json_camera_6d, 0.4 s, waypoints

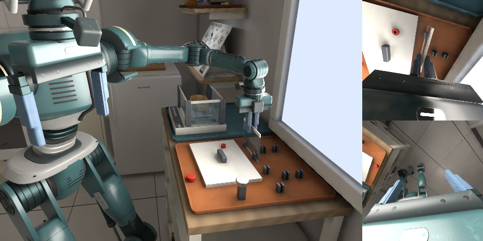R -164 0 404, 2 92 40, -49 36 -79, 110. L 244 28 923, 5 91 40, 99 -11 12, 10. Base. Camera 501, -2 -92 -40
{"right": {"position": [-0.164, 0.000, 0.404], "rotation": [0.869, 0.185, -0.458, -0.494, 0.357, -0.793], "gripper": 0.110}, "left": {"position": [0.244, 0.028, 0.923], "rotation": [-0.153, -0.392, 0.907, 0.987, -0.108, 0.120], "gripper": 0.010}, "base": [0.000, 0.000, 0.000]}

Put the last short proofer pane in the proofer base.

{"right": {"position": [-0.164, 0.000, 0.404], "rotation": [0.869, 0.185, -0.458, -0.494, 0.357, -0.793], "gripper": 0.110}, "left": {"position": [0.244, 0.021, 0.920], "rotation": [-0.153, -0.393, 0.907, 0.987, -0.107, 0.120], "gripper": 0.000}, "base": [0.000, -0.001, 0.000]}
